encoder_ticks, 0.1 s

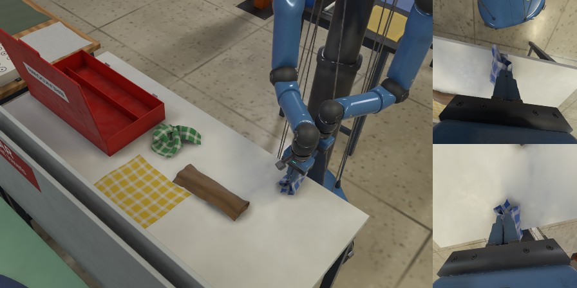R joints -25 9 92 -3 -106 -132, 438 -61 96, -7 -8 -99, -40 -91 10, 7. L joints -39 -4 109 4 -98 16, 345 -20 110, 5 -14 -99, 40 91 -11, 3. Torso joints 826. Base. Camera 1490 -24 1305, -66 -20 -72, -31 95 3
1766,2146,3092,2018,845,546,7,1603,1999,3289,2097,937,2233,3,826,0,0,2048

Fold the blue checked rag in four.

1731,2187,3002,1993,859,580,6,1669,1978,3273,2147,979,2173,0,826,0,0,2048
